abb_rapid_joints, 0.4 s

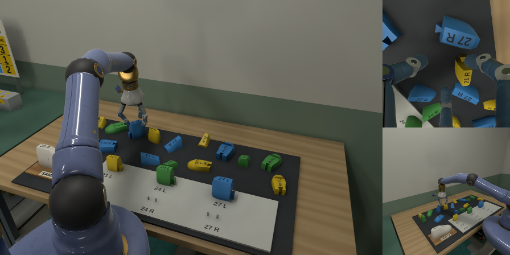R joints -33 58 -27 55 22 69 62, 651 209 112, 6 -3 -100, 62 -78 7, 58, tips 0 -37 147, 32 19 147, -32 19 147. Torso joints 564. Base. Camera -283 -368 731, 80 29 -52, 34 -94 0
MoveAbsJ [-32.8,58.5,-27.4,54.6,21.7,68.5,61.9], vmax, fine, tool0;
g_MoveTo 58.4;
Set_thumb [0.0,-37.4,146.6];
Set_index [31.9,18.8,147.0];
Set_middle [-32.3,18.5,146.7];
Set_torso [563.7];
Set_base [0.0,0.0,0.0];

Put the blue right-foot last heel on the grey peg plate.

MoveAbsJ [-29.5,66.7,-23.7,38.4,20.5,72.5,52.4], vmax, fine, tool0;
g_MoveTo 58.1;
Set_index [32.0,18.9,146.9];
Set_middle [-32.0,18.4,146.7];
Set_base [0.1,0.1,0.0];
